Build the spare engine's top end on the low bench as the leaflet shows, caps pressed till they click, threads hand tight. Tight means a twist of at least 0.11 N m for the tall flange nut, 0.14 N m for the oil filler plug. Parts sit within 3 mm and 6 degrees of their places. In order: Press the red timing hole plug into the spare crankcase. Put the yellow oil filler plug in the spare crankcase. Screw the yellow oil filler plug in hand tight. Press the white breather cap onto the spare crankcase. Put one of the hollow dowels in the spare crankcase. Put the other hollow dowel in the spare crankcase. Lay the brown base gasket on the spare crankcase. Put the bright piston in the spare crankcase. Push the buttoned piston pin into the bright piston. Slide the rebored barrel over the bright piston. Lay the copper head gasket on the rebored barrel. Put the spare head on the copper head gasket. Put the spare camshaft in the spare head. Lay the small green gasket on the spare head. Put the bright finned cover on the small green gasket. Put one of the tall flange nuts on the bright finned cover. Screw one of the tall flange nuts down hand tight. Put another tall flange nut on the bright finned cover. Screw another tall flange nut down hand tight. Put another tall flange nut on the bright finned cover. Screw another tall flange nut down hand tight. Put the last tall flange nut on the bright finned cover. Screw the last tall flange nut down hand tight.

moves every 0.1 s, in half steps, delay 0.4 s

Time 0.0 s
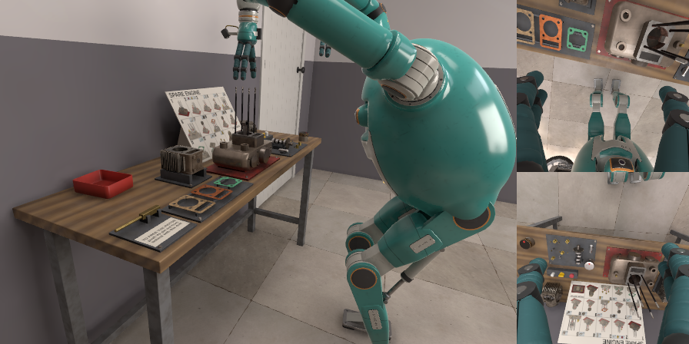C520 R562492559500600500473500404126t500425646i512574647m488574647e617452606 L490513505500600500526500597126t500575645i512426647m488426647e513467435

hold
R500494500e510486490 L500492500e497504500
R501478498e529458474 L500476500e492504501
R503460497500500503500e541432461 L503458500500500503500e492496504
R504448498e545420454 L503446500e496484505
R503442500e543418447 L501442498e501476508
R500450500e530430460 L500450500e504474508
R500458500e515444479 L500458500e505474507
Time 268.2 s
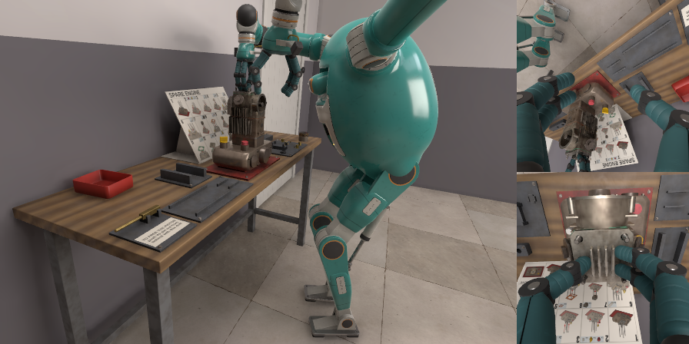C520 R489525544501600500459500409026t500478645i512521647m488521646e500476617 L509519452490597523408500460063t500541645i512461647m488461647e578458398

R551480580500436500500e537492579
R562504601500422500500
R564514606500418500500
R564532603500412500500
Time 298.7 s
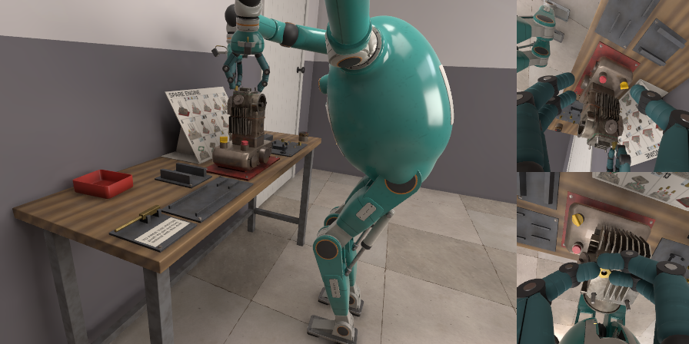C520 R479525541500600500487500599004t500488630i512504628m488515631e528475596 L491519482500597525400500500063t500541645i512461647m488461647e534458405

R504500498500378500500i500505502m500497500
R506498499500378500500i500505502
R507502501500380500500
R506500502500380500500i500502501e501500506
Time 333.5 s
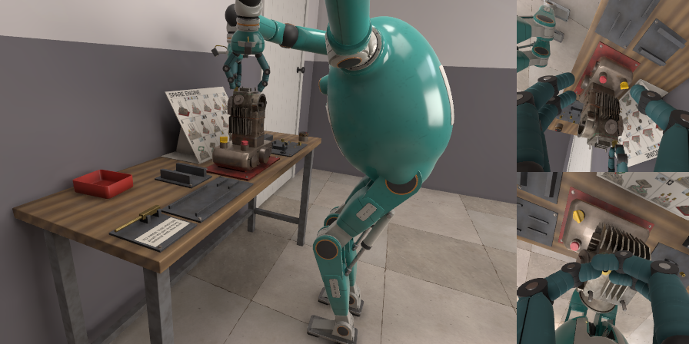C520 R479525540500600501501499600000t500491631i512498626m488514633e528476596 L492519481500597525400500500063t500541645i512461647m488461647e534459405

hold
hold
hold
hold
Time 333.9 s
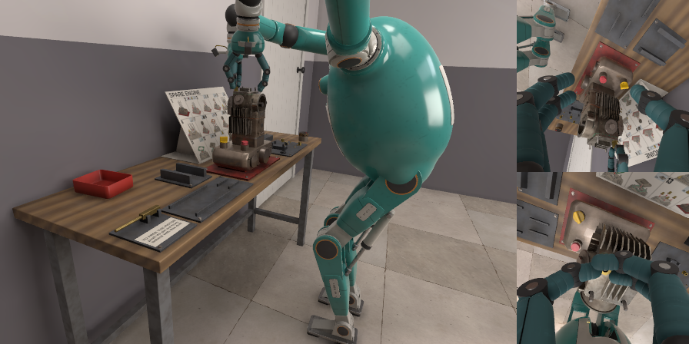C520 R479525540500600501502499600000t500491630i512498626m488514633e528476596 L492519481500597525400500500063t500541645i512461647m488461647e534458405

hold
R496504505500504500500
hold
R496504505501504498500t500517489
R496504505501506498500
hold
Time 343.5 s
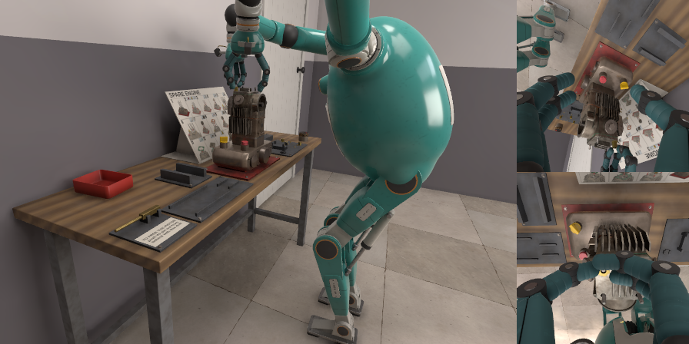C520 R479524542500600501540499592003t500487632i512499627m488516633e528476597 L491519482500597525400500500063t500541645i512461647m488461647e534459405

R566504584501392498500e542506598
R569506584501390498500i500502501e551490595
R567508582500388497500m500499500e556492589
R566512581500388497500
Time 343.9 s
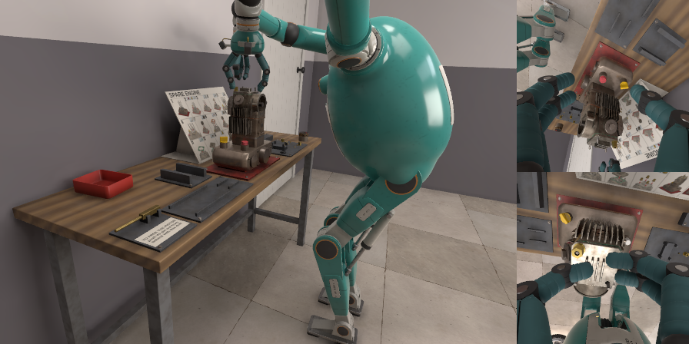C520 R487519553499600501504499600018t500481630i512514629m488519631e533475613 L492519482500597525400500500063t500541645i512461647m488461647e534458405

R561522577500390497500
R556536574501388498500
R550550569501388498500
R547562563501390498500
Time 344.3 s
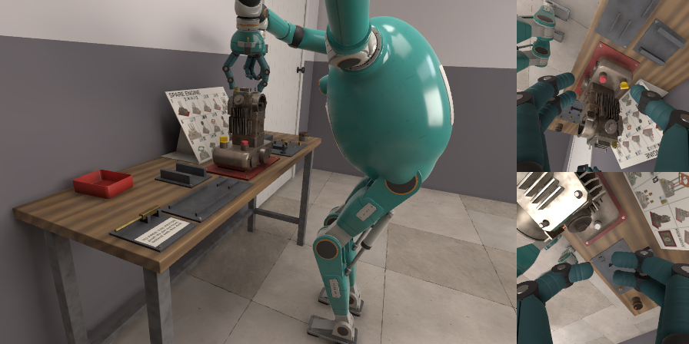C520 R500520569500600501437499578019t500481630i512517630m488518631e542474629 L492519482500597525400500500063t500541645i512461647m488461647e534458405

R545572562500388500500e564538549
R542576562500388500500e569534548
R541578561501388498500e569534542
R542578560501388498500e571532537
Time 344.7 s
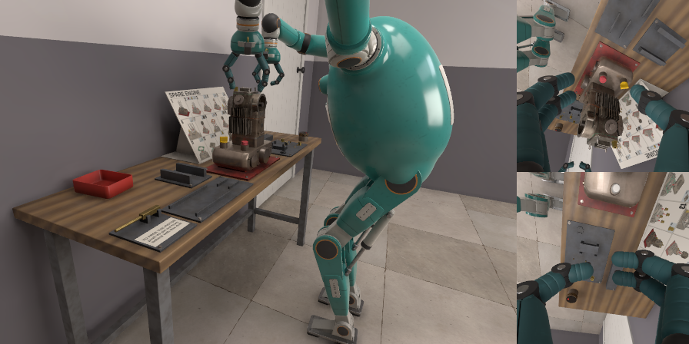C520 R513529586500600501400500497018t500481630i512517630m488517631e558484647 L492519482500597525400500500063t500541645i512461647m488461647e534458405

R542576560500390500500e573532531
R542578560500388500500
R542580560500388500500
R542578560500388500500
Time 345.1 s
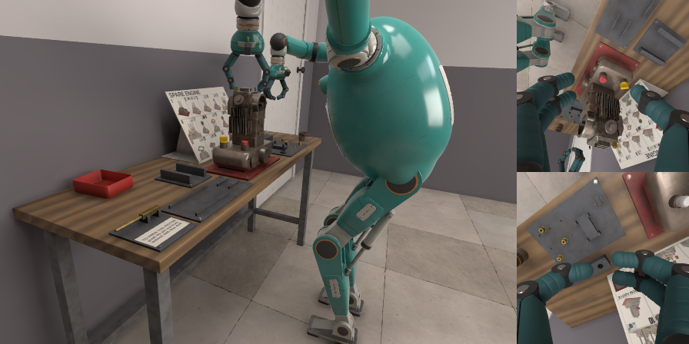C520 R522545600500600501434501424018t500481630i512517630m488517631e573491656 L492519482500597525400500500063t500541645i512461647m488461647e534459405

R539580557500388500500
R536582555500390500500
R527580543502396501500
R517574529502410501500
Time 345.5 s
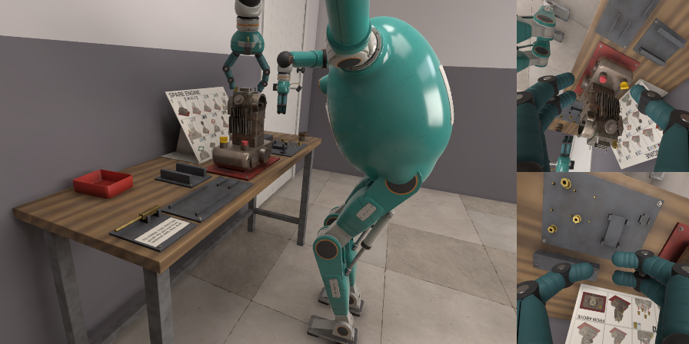C520 R531562612500600500510500401018t500481630i512517630m488517631e589496662 L492519482500597525400500500063t500541645i512461647m488461647e534458405

R509546515500446500500
R503518505500480500500
hold
hold
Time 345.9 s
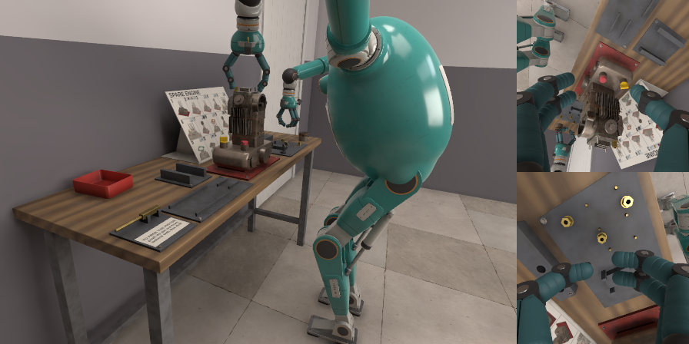C520 R538579622501600500577500437018t500481630i512517630m488517631e597499663 L492519482500597525400500500063t500541645i512461647m488461647e534458405

R498520499
R500542497500504500500
R501546498e491520495
R500536500
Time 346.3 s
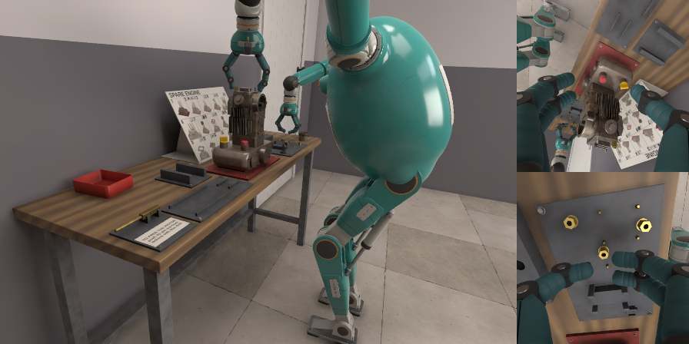C520 R539583624501600500587499450018t500481630i512517630m488517631e597500663 L492519482500597525400500500063t500541645i512461647m488461647e534458405

R498530499502500501500
R501530498
R502518501
hold
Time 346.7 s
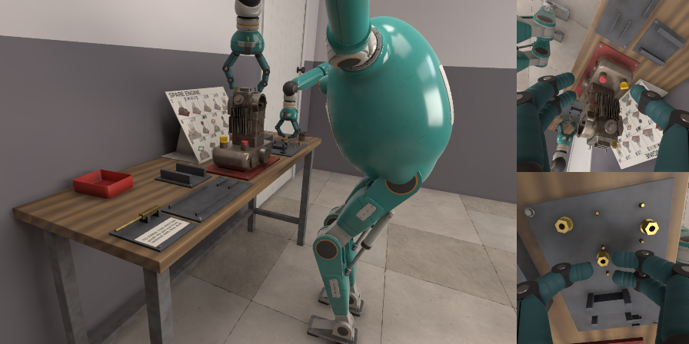C520 R539591624501600500586499448018t500481630i512517630m488517631e596504662 L492519482500597525400500500063t500541645i512461647m488461647e534458405

R500500500
hold
hold
hold
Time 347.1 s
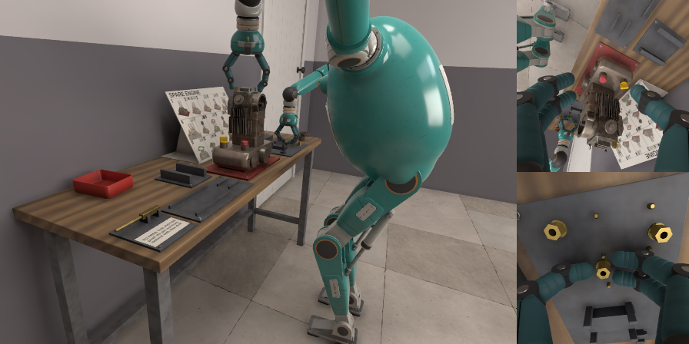C520 R539596623501600500586500448018t500481630i512517630m488517631e595507662 L492519482500597525400500500063t500541645i512461647m488461647e534458405

Rt500505500i500495500m500495500
hold
Rt500505500i500495500m500495500
Rt500504500i500495500m500495500
Ri500495500m500495500
Rt500498500i500495500m500500499
Ri500495500m500500499
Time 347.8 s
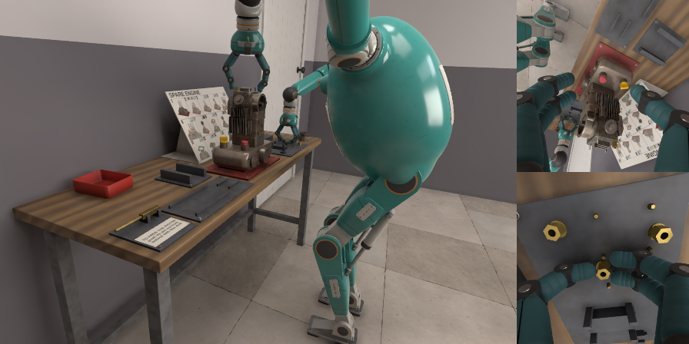C520 R539596623500600501586500448012t500485630i512514631m488514631e595507662 L492519482500597525400500500063t500541645i512461647m488461647e534458405

Rt500501499i500500499m500498499
Rt500504498i500500499m500496499
Rt500506497i500499498m500495498
Rt500506497i500497498m500494497
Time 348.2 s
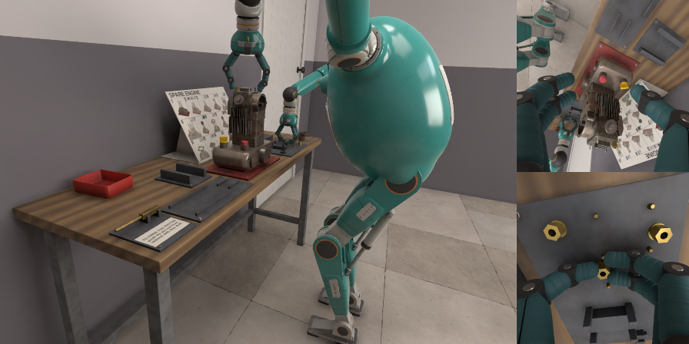C520 R539596623500600501586500448006t500487630i512509631m488512632e595507662 L492519482500597525400500500063t500541645i512461647m488461647e534458405

hold
hold
hold
R500462500
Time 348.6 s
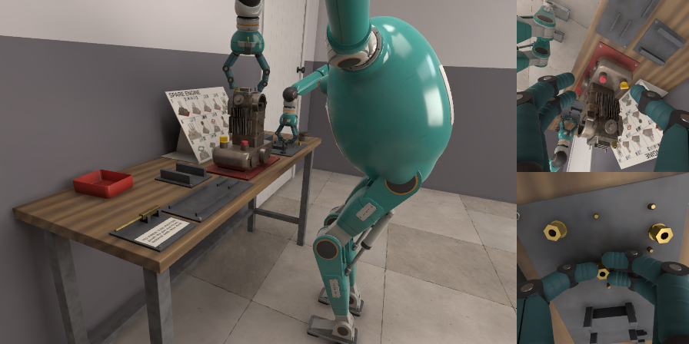C520 R539596623500600501586500448005t500487630i512507630m488512631e595507662 L492519482500597525400500500063t500541645i512461647m488461647e534458405

R498422499
R493392489500494500500
R489384476498488499500
R477386456498472499500
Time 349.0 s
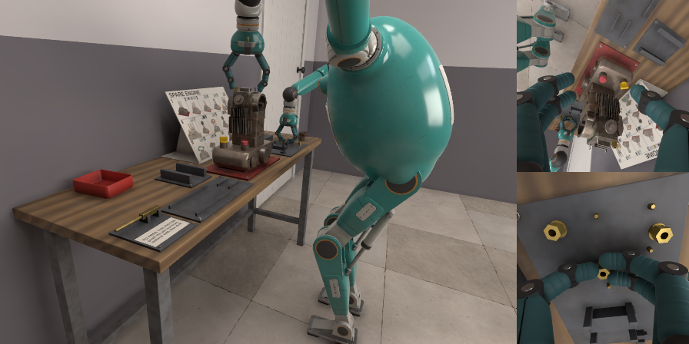C520 R539595623501600500586500448004t500487630i512504628m488512631e595507662 L492519482500597525400500500063t500541645i512461647m488461647e534458405

R468394438501456498500
R462400426501448498500
R462402423500448500500
R462404420498448499500e415468472
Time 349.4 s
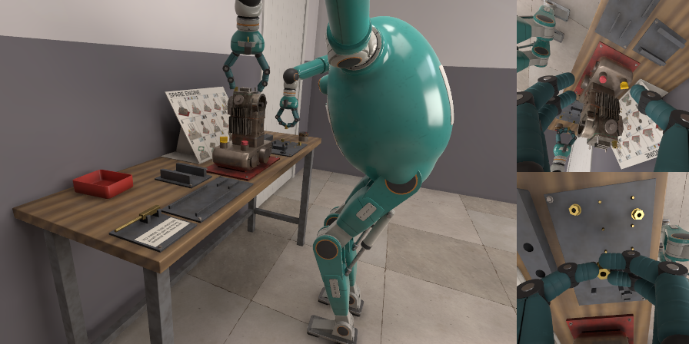C520 R537572620500600500589500454004t500487630i512504628m488512631e596496663 L492519482500597525400500500063t500541645i512461647m488461647e534458405

R463404421498448499500e411462461
R460404422500448500500
R459404420500448500500
R457414416498448499500
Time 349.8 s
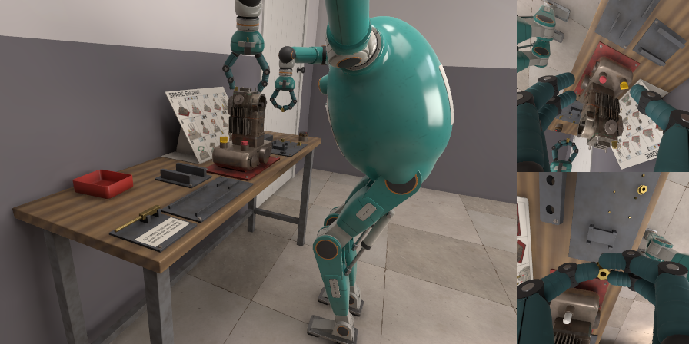C520 R529550604500600501599500490004t500487630i512504628m488512631e582491660 L491519482500597525400500500063t500541645i512461647m488461647e534458405

R452424410500448500500
R444446401500446500500
R436466394500446500500e414478402
R433484392500448500500e422486396
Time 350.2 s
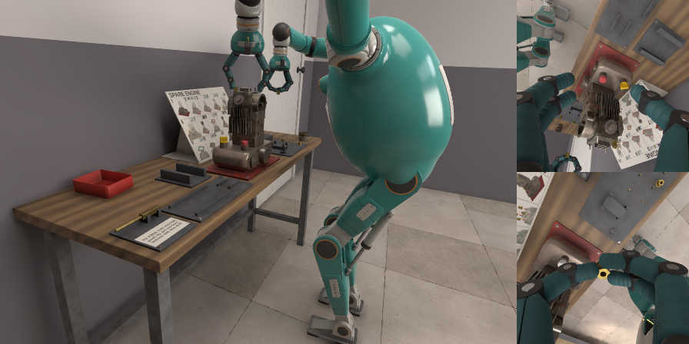C520 R521530587500600501596499529004t500487630i512504628m488512631e563483651 L492519482500597525400500500063t500541645i512461647m488461647e534459405

R433496395499452502500e435494399
R441514411499468502500e451504411
R452522433499486502500
R472518465499496502500m500493496
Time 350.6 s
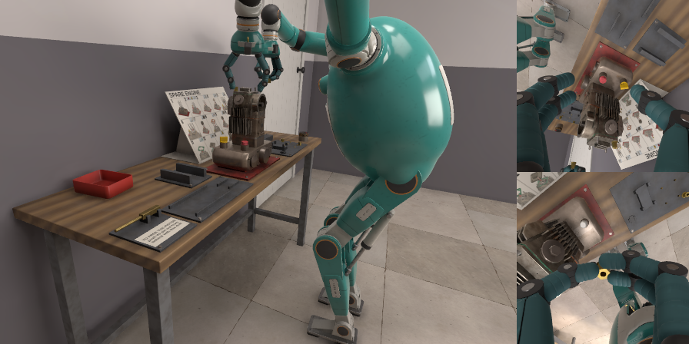C520 R508519566501600501577499564004t500487630i512504628m488512631e544477632 L492519482500597525400500500063t500541645i512461647m488461647e534459405

R490508490
hold
hold
hold
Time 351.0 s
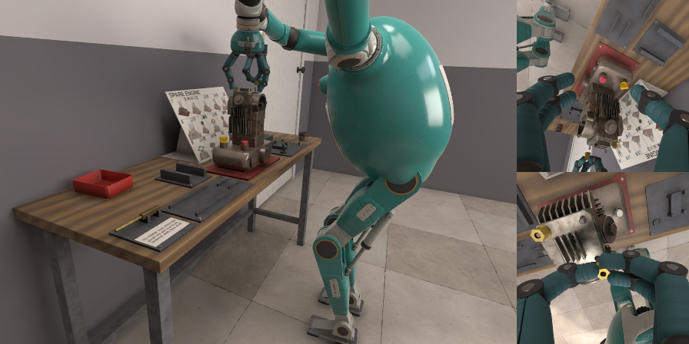C520 R497522548501600501562498578004t500487630i512504628m488512631e532478611 L491519481500597525400500500063t500541645i512461647m488461647e534459405

R500502500
R503506500
R502508501
R500510500
R500510500
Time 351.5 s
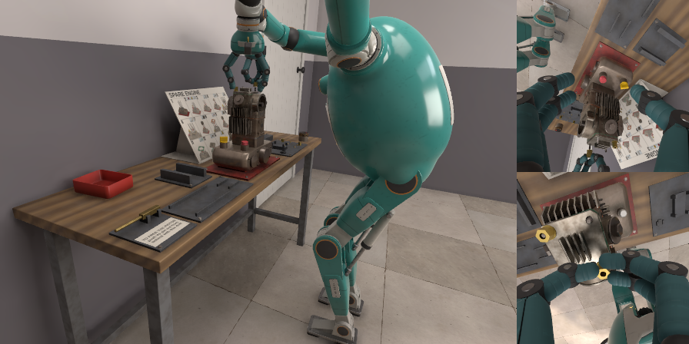C520 R497522548500600501562499578004t500487630i512504628m488512631e532478612 L492519482500597525400500500063t500541645i512461647m488461647e534458405

R500510500
R500506500
hold
hold
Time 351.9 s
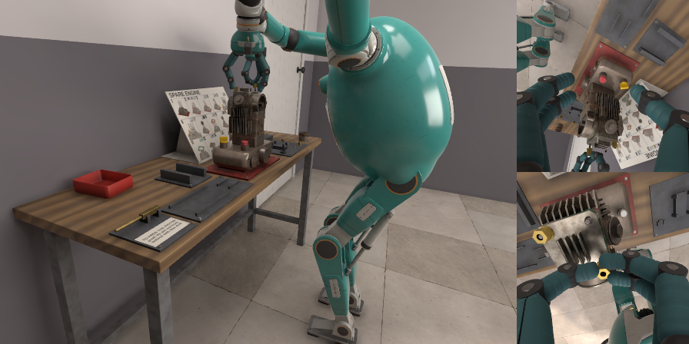C520 R497524548500600501563499578004t500487630i512504628m488512631e532479612 L492519482500597525400500500063t500541645i512461647m488461647e534458405

R502502501500548500500
R502502504500598500500t500504498m500492495
R503502503500620500500e503490505
R503502503500622500500
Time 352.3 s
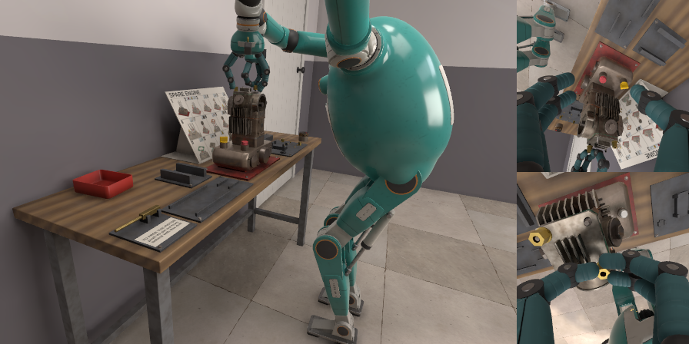C520 R497525548500600501563499578003t500487630i512504628m488512631e532480612 L492519482500597525400500500063t500541645i512461647m488461647e534458405

R504500501500622500500
R503500500500622500500
R504500498500622500500e500486497
R503500497500622500500
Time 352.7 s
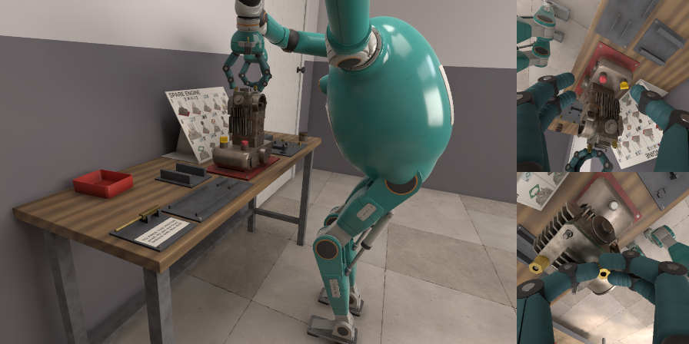C520 R497525548500600501595500532003t500488629i512504628m488512631e532479613 L492519482500597525400500500063t500541645i512461647m488461647e534458405

R503500497501622498500
R501500496501620498500e501486496
R501500496500622500500
R498500496500624500500
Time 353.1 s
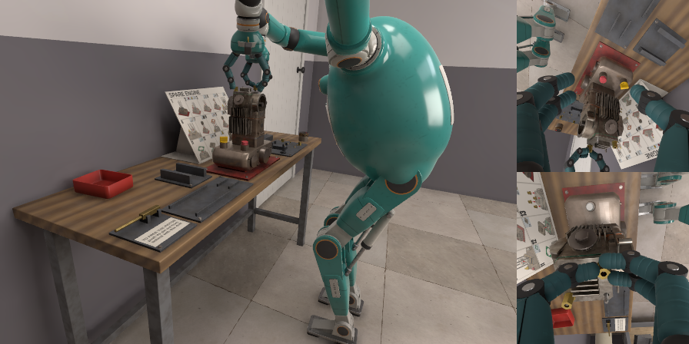C520 R499525548500600501584501446003t500488629i512504628m488512631e533477614 L492519482500597525400500500063t500541645i512461647m488461647e534458405

R498500496500622500500
R498500496500620500500e501484496
R495500496500622500500
R495500496500622500500
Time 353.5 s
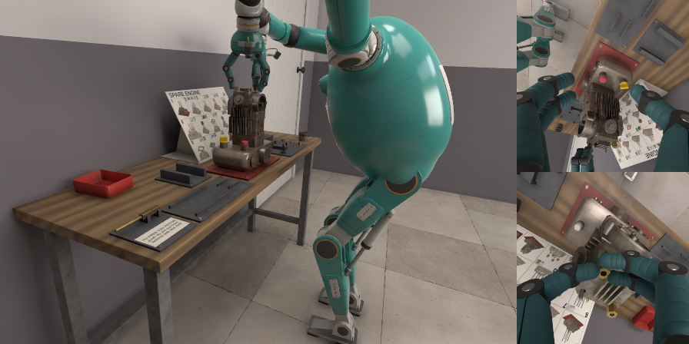C520 R499525547500600501510501401003t500488629i512504628m488512631e533474613 L492519481500597525400500500063t500541645i512461647m488461647e534458405

R494500498500622500500e503484497
R494500498500622500500
R494500501500620500500
R494500501500622500500e503484497
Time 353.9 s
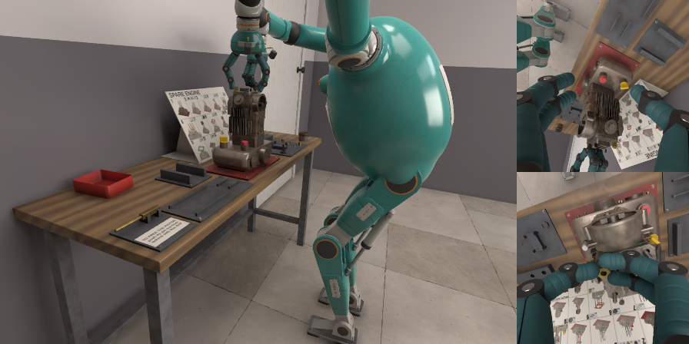C520 R499526546501600501429501430003t500488630i512504628m488512631e533472612 L492519482500597525400500500063t500541645i512461647m488461647e534458405

R494500501500622500500
R495500503500622500500
R495500503500622500500e506480499
R496500505502622501500
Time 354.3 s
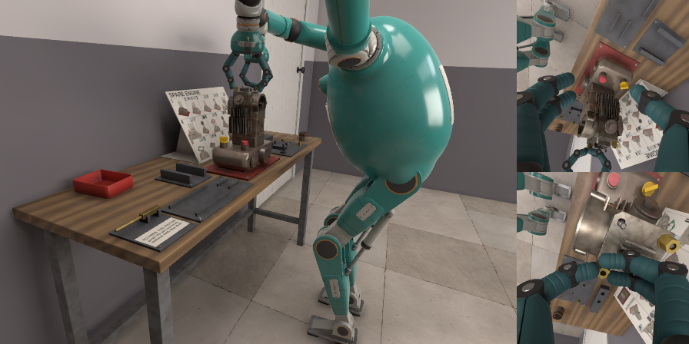C520 R498526546501600501403500523003t500488630i512504628m488512631e534468611 L492519482500597525400500500063t500541645i512461647m488461647e534458405

R496500505502620501500
R499500504500612500500e506482499
R497500503500572500500
R499500502500526500500
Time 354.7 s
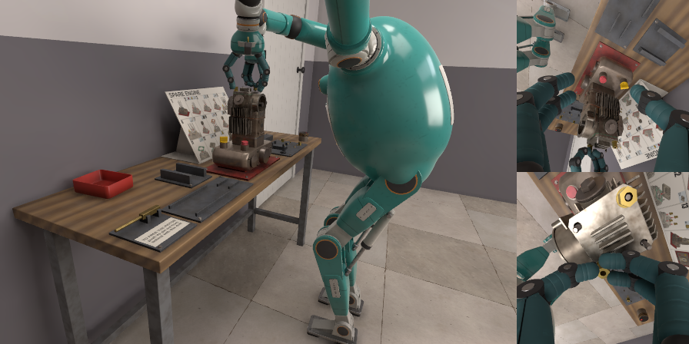C520 R497526547501600501458499591003t500488630i512504628m488512631e535464610 L492519482500597525400500500063t500541645i512461647m488461647e534458405

R498500499
hold
R498500499500498500500t500503499m500494497
R498500499500488500500t500501500m500498499
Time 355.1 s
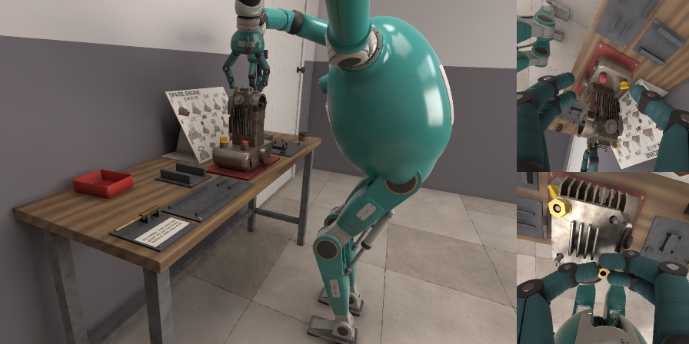C520 R497526547500600501521499598003t500488630i512504628m488512631e535461610 L492519482500597525400500500063t500541645i512461647m488461647e534458405

R498500499500470500500t500499500i500501500m500501500
R500500497500434500500t500497500i500502500m500502500
R501500496500400500500t500496500i500504500m500503500e494514498
R502500494500382500500t500497500i500503500
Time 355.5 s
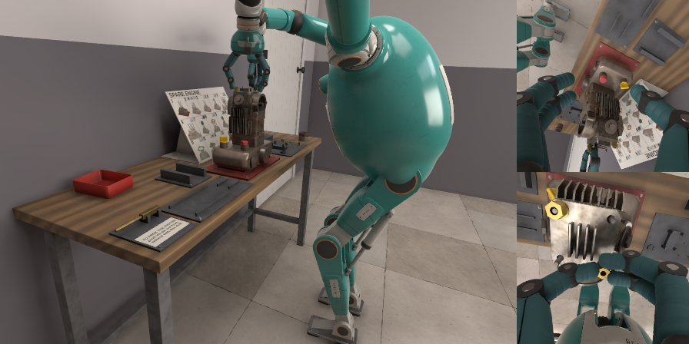C520 R497526547500600501518499598003t500488630i512504628m488512631e535461610 L492519482500597525400500500063t500541645i512461647m488461647e534458405

R505500494500380500500
R505500497500380500500t500501500i500504501m500499500e496516502
R504500498500378500500i500505502
R504500498500378500500
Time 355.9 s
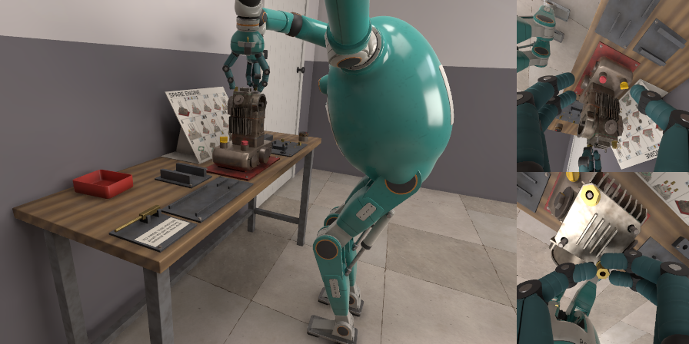C520 R496526547500600501466499594009t500485630i512507628m488514631e535464610 L492519482500597525400500500063t500541645i512461647m488461647e534458405

R506502499500380500500i500503502e497514503
R507500501500378500500i500502501
R506500502500380500500
R505500504500378500500e499514504
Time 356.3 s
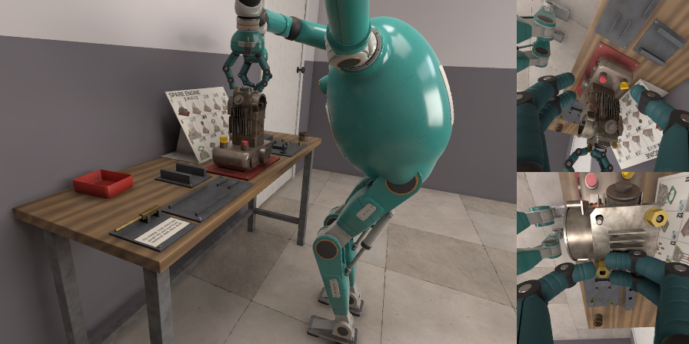C520 R498525546500600501402500522011t500485630i512512630m488514631e533469611 L492519482500597525400500500063t500541645i512461647m488461647e534459405

R503500505500378500500
R503500505501380498500
R501502506501380498500e499510502
R499500504500380500500
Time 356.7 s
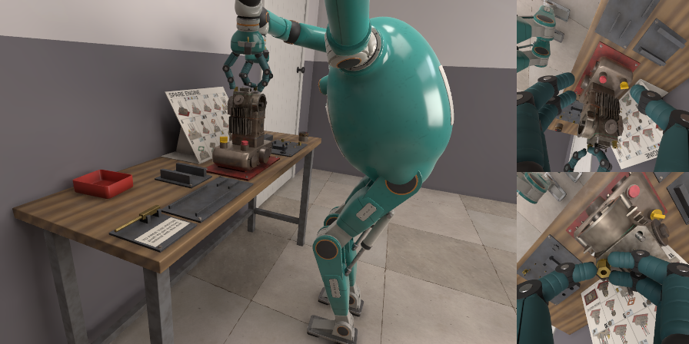C520 R499526546500600501416500446011t500485630i512513630m488514631e533471612 L492519482500597525400500500063t500541645i512461647m488461647e534459405

R499500507500378500500
R498502506500378500500
R496500505500380500500e499508502
R496500505500380500500m500500499
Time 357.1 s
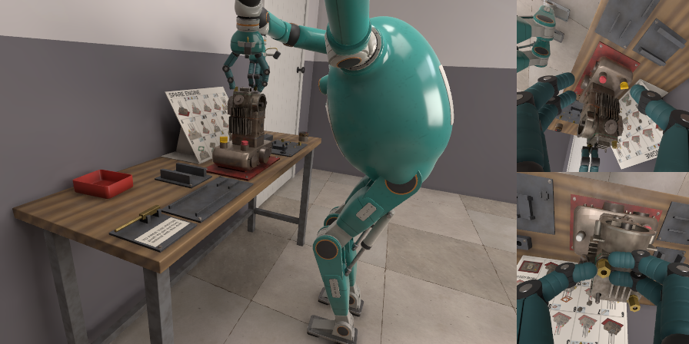C520 R499525547500600501500501400011t500485630i512513631m488514631e533474613 L491519482500597525400500500063t500541645i512461647m488461647e534458405

R496500505500378500500
R494500501500380500500e500508500
R493500499500380500500
R493500499500380500500m500499500
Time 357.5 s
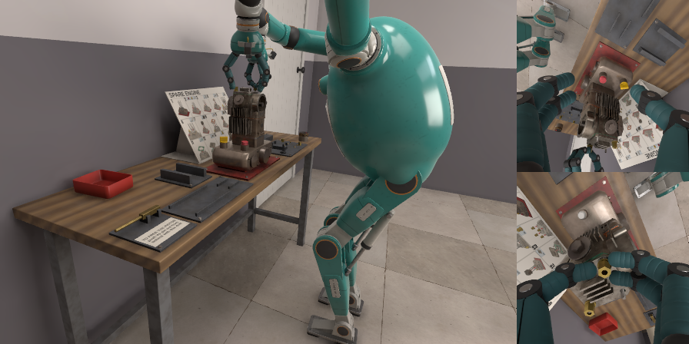C520 R498526548500600501578501437012t500485630i512513631m488514631e533477613 L492519482500597525400500500063t500541645i512461647m488461647e534459405

R496502499500388500500e498506499
R497500497499428502500
Rm500499500
R500500500500496500500
